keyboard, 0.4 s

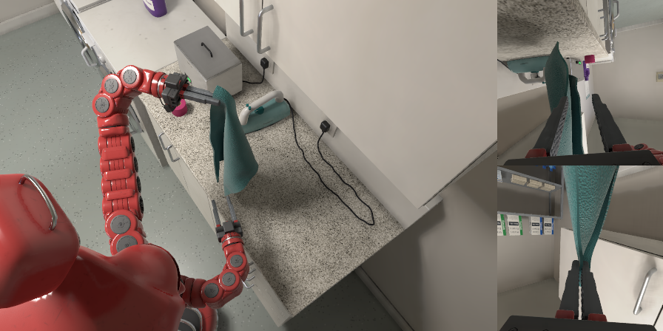R -80 746 595, 94 -4 -33, 33 0 94, 3. L -89 1147 475, -27 14 95, -96 0 -27, 40. Camera 1290, 0 88 47, 100 0 0

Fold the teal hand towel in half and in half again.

R> x3
